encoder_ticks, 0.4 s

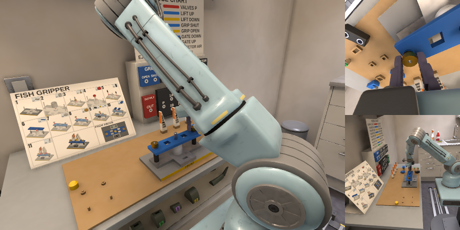R joints -21 46 -67 122 39 62 105, 436 -184 105, -1 0 -100, 35 94 -1, 25. Torso joints 515. Base. Camera -29 252 410, 76 -53 -37, -59 -81 -6
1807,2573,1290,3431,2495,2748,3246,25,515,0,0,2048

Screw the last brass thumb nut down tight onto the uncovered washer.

1745,2673,1165,3449,2545,2881,3630,35,516,0,0,2048
